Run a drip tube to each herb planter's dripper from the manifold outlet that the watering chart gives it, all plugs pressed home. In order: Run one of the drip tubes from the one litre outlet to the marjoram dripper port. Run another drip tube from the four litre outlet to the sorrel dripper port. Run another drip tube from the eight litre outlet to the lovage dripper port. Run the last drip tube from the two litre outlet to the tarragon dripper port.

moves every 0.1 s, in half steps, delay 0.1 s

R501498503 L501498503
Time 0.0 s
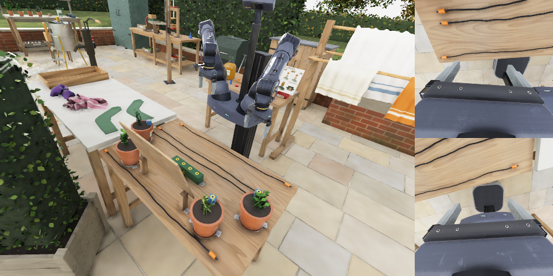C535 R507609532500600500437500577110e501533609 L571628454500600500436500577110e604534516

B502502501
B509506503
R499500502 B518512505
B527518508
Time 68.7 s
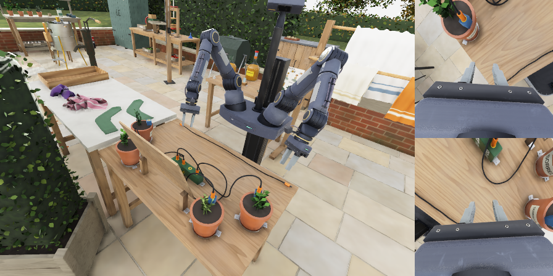C535 R481654500487595471404480479040e508540566 L598642408473593476493523597040e641538477

R491522565531486513500 L519536535497518467500
R494522564531486513500 L519536535498518465500
R495522566532484512500 L519536535496518464500
R494520564530484511500 L520534533495518466500
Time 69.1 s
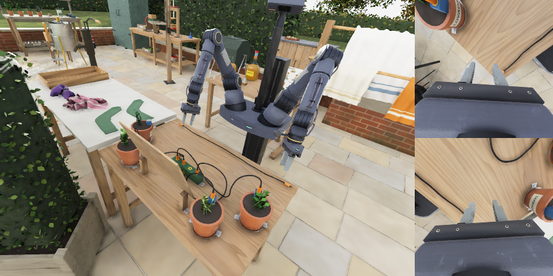C535 R480659513480598491409478464040e511540562 L603650414494597476511525596040e634538476

R493520566531484513500 L519534535496518464500
R492518563531484513500 L520534533496516464500
R494518564531484513500 L520534533495516466500
R492518563529486513500 L520534533497518467500
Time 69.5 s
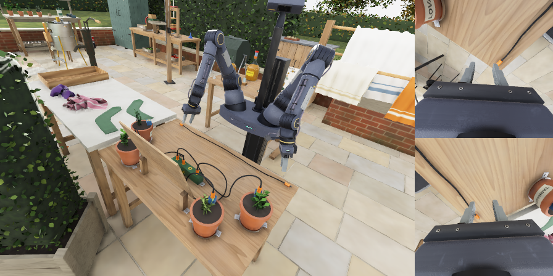C535 R478663526472595510416481449040e514541556 L607657421515595472529523593040e624538475

R494518564529484513500 L520534533498518465500
R493518561531484513500 L520534533496518464500
R493518561531484513500 L520532533495518466500
R493518561531486513500 L519532530495516466500
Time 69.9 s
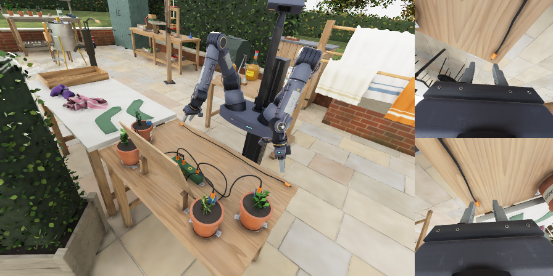C535 R477667539461588526425486436040e518544547 L611665427533588466546516587040e608542474

R487524559529486513500 L522536523495516466500
R483530553530486511500 L525540513497516467500
R478536543526486510500 L528542499498516471500
R479538535522488510500e499562438 L529542491498514476500
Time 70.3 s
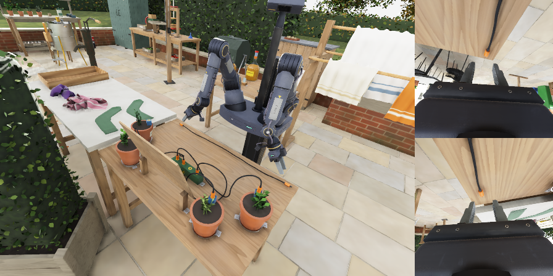C535 R474673551451577540432495426040e520553533 L615672431548577459559506581040e590552471

R483530524514492507500e497550456 L523532489498508482500
R488520515509496503500 L515520493498504489500
R494512506504498501500 L507512498
R499510504 L502510501
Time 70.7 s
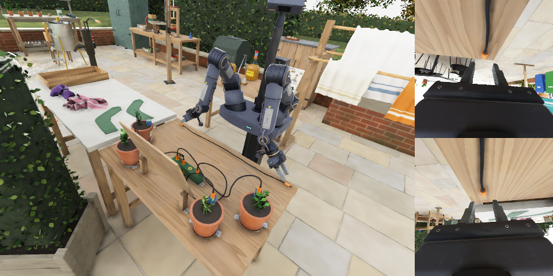C535 R470679555446571545436500423040e519561526 L619679429555571455563500577040e583560468

hold
R502502501 L502502501
hold
L501500503
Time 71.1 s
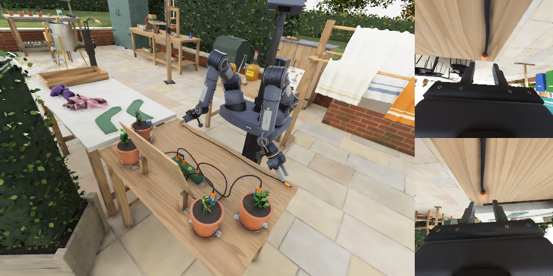C535 R470680555445571544437500423040e519562526 L619680429554571455563500577040e583561468

hold
hold
R496504505500500500492 L505504498500502500492
R490510509 L511510493
R484520515 L519520488
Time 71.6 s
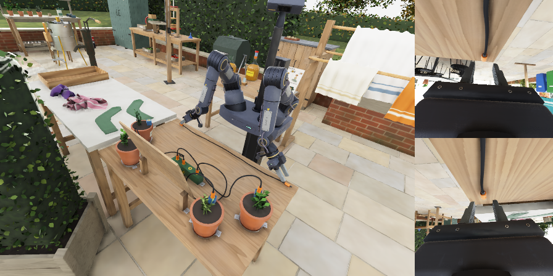C535 R469681555445571545437500423035e518563525 L620681428554571455564500577039e583562467

R481528517 L522526487
R486530514 L517530489500502500500
R493526508 L509526493
R496518505 L505518498
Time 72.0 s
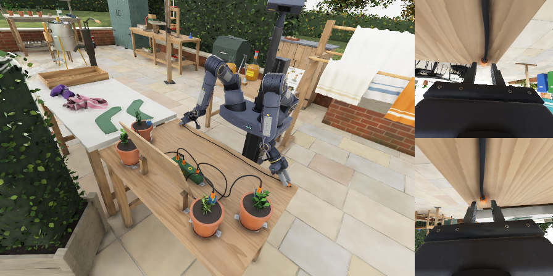C535 R466687558446571545437500423032e516570522 L624687425554571454565500576032e581569463

R499512502 L502510501
L499504502
hold
hold
R502502501500500500468 L499502502500500500468
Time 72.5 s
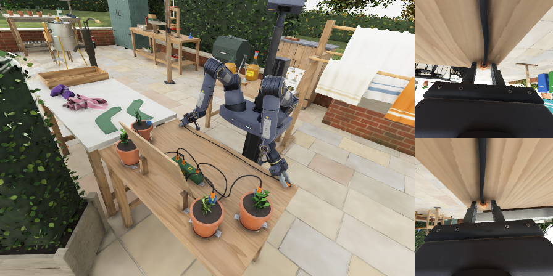C535 R466688558445571545437500423032e515571521 L624688425554571454565500576032e581570463

hold
hold
hold
R498502499
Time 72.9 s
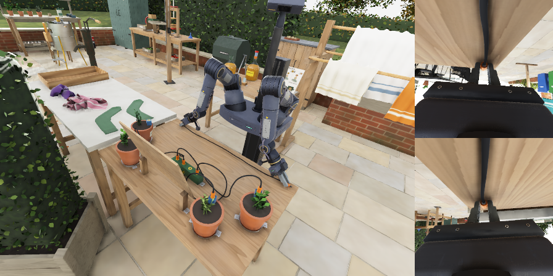C535 R466688558445571545437500423015e515571521 L623688425554570454565500576015e581570463

hold
hold
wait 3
R501492496 L499492504
R505480493498500499500 L495478509501500503500
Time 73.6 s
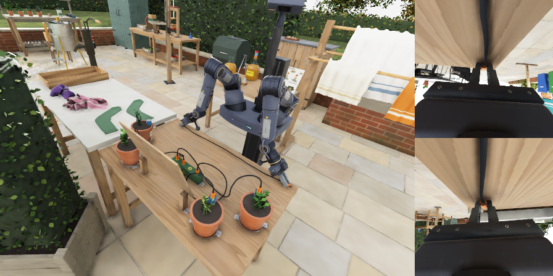C535 R466688558445571545437500423015e515571522 L623688425554571454565500576014e581570463

R508460490494504498500 L481458512500498506500
R505446485490506498500 L467444514501494509500
R495438479482510496500 L449438511505492517500
R484436475475514493500 L435436508506488524500
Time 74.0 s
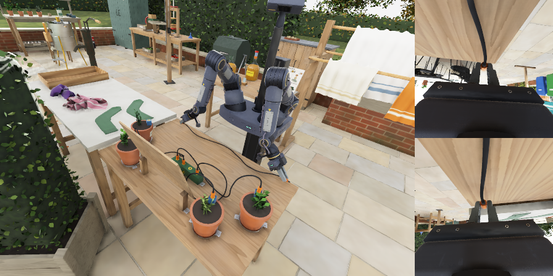C535 R467678554448575542433496425015e516558531 L617678428550575457562503578014e587557469

R475440474471516492500 L428440506507486528500
R470444472469518491500 L423442502506486530500
R468444471467520490500 L422444499507486532500
R469444469467520490500 L421442501507484534500
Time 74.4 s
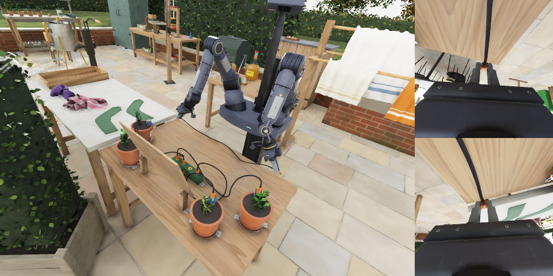C535 R461666548458586530424485437015e511545552 L601666428537586466552511584014e602544473

R469442469467518490500 L421442501507484534500
R469442469467518490500 L422444499507486532500
R468442471467518490500 L422444499507486532500
R468444471469518491500 L421444501507486532500
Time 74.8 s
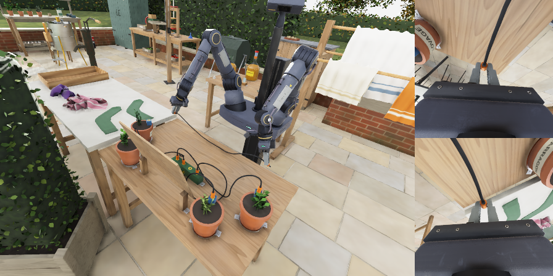C535 R454654542467594514415478452015e509539570 L584654428519595473539518590014e613539476

R467446469467518490500 L416448502507484532500
R468452465467518490500 L410456502507484532500
R467464462467518490500 L402470505506486532500
R467472462469518491500 L395484509506486532500
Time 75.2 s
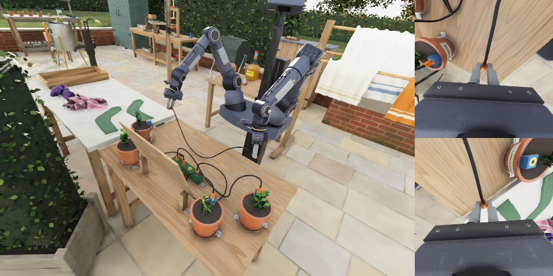C535 R447645535475597496408475470015e507539578 L565645429499598479524520595014e616539476

R466478460467520490500 L385494512507486532500
R466482458467518490500 L385498512507486532500
R464484457467518492500 L383500511507486532500
R464482457469518493500 L385500512507486532500
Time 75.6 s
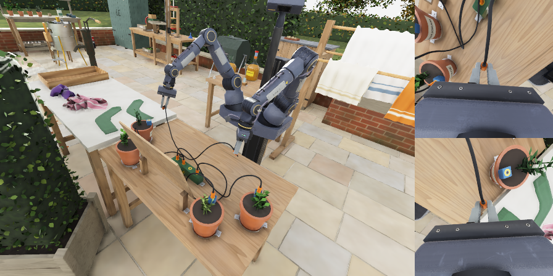C535 R439641526479595477404476488015e502542581 L541644431479596483510519598014e609543473

R464480457467518490500 L385500512507484534500
R464480457467518490500 L383498511505484534500
R464482459467520492500 L383498511505486534500
R464482459467520492500 L383498511507486532500
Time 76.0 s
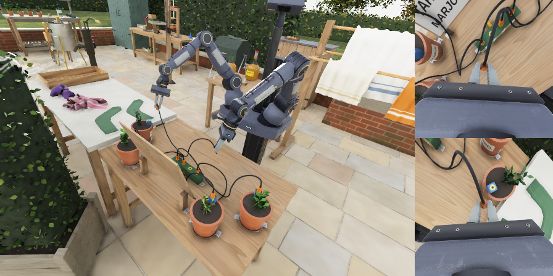C535 R431637517481589458402482507015e497546583 L516644433459590485495515599014e599548470

R466484460469518491500 L395506509507486532500
R468490465469516491500 L404518506506486532500
R474502472471516492500 L429538502506486530500
R482514481473516492500 L454558498505488527500
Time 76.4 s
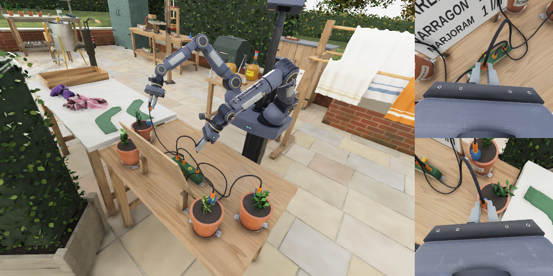C535 R424636509480579442403492522015e491552585 L495649434442580484482507598014e590557467

R489520490476514496500 L481570493504490525500
R493524495481512495500 L494572494503492520500
R498516499486508497500 L502554494502494513500
R501510498492504499500 L503536497501496509500
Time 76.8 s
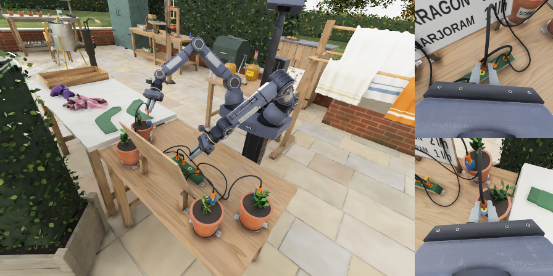C535 R421640508478571434405499531015e486557590 L492662433433572482476501597014e587567460

R502506501 L504518499
R502506501498500499500 L504512499
R503504499
L502502501
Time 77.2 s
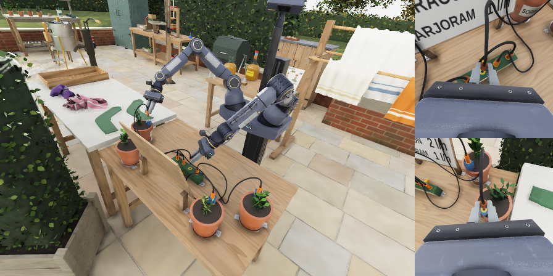C535 R421642508477570432405500532015e485558591 L492665433432571482475501597014e587569459

hold
R504498501
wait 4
R504496499 L503500499
R505496498 L505500498
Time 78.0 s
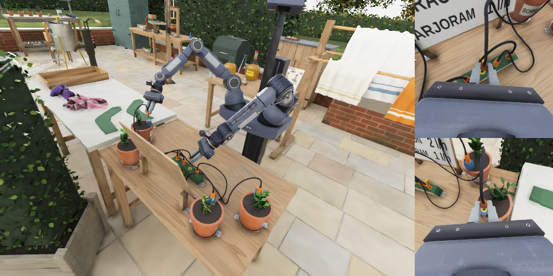C535 R421642508477570432405500531015e485559591 L492665433432571482475501597014e587569459

hold
hold
hold
R504504501 L502504501
R504512501 L502512501
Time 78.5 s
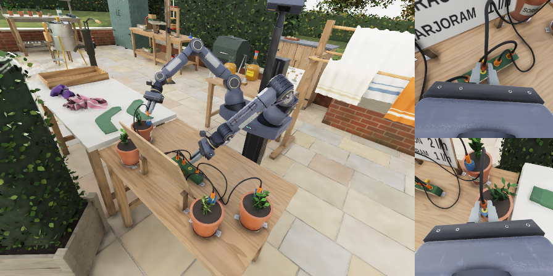C535 R422642507477570432405500531015e485559591 L493666433432571482475501597014e587569458

R504520499 L503522499
R504522499 L503526499
R504522501 L503524499
R504518501 L504520499
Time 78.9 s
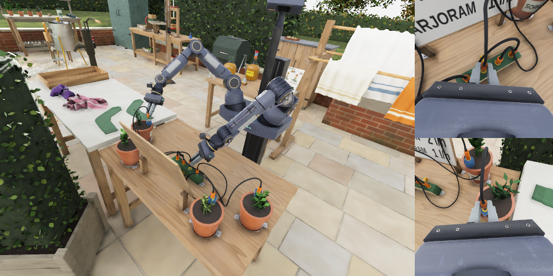C535 R422646507477570432405500531015e483561591 L493670432432571482475501597014e586573457

R502512501 L503514499
R503506499 L502510501
hold
hold
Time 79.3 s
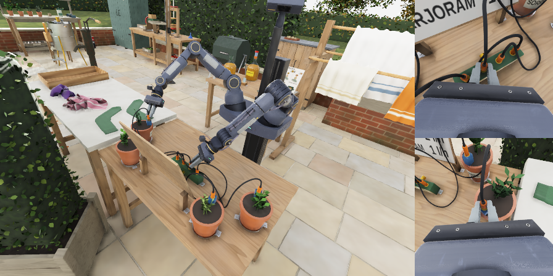C535 R422649507477570432405500532015e482563591 L493673433431570482475501597014e586575456

hold
R502510501 L503514499
R502520501 L502522501
R502526501 L502526501
R502526501 L502528501
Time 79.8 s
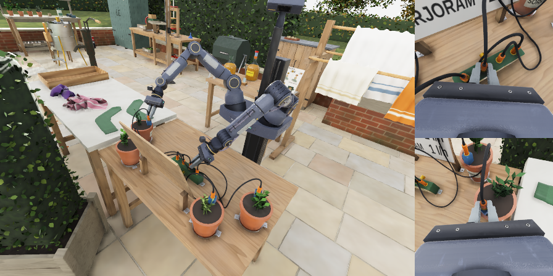C535 R422650507477569432405499531015e481564592 L493674433431570481475501597014e585576456

R502526501 L502528501
hold
R502510501 L502514501
R502504501 L502508501
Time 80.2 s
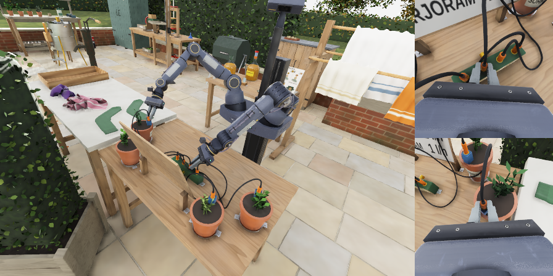C535 R422651507477569431405500532015e480565592 L493675433430569481475501597014e585577455

R502502501 L502506501
hold
hold
R502498501 L502500501
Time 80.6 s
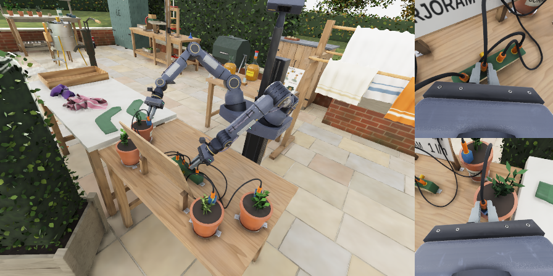C535 R422651507477570432405500531015e481565592 L492675433431570482475501597014e585576456

R502494501 L502498501
L502496501
hold
hold
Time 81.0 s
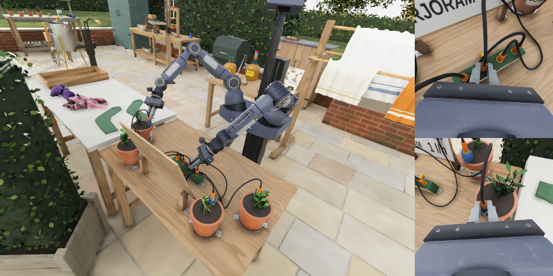C535 R422651507478570432405500531015e481564591 L492675433432571482475501597014e585576456

hold
R502494501499500502517 L502496501500500500517
hold
hold
hold
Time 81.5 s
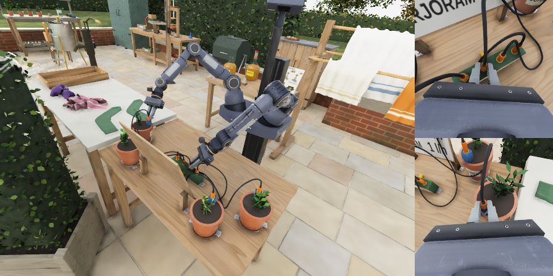C535 R422651507478570432405500531015e481564591 L492674433432571482475501597029e585575457

R504496501500500500500
hold
R504498501 L506498500
R507488511 L514490503
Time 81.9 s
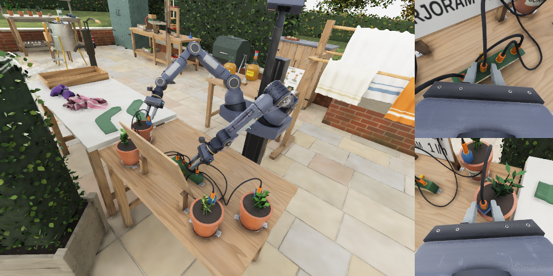C535 R422651507478570432405500531032e482564591 L492674433432571482475501597031e585575456

R511474523 L526476505
R516454544 L547454511
R523436559 L564436517
R527424573 L575424521
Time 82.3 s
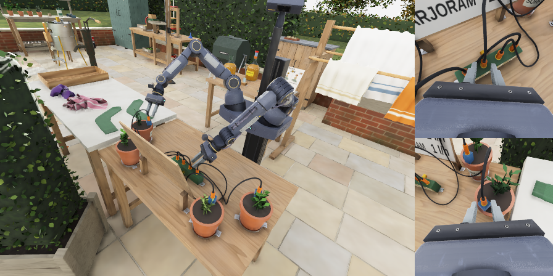C535 R424644514477570432405500532032e487557598 L499668434432571482475501597031e592566458

R530422577 L578422526
R535432579 L578432532
R541438581 L581440540
R547448583 L580448548
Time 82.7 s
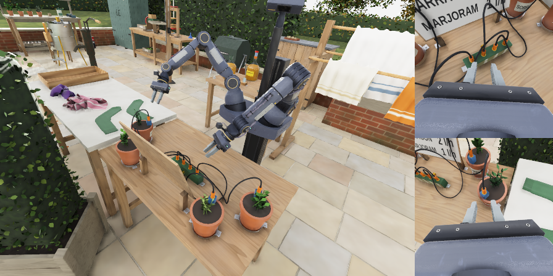C535 R430630530477570432405500532032e502545607 L515653440432571481475501597031e608551463

R548456579 L575456551
R538470560 L556470539
R526480539 L539482527
R513492517 L519492513
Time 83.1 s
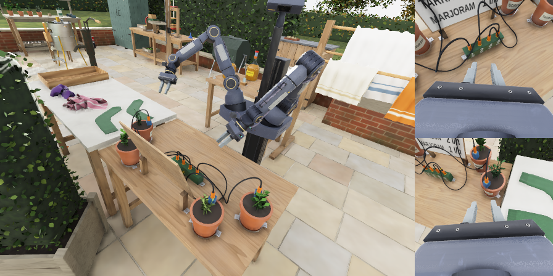C535 R439621544477570432405500532032e514538610 L529645449432571481475501597031e618543470

R506496506
hold
hold
hold
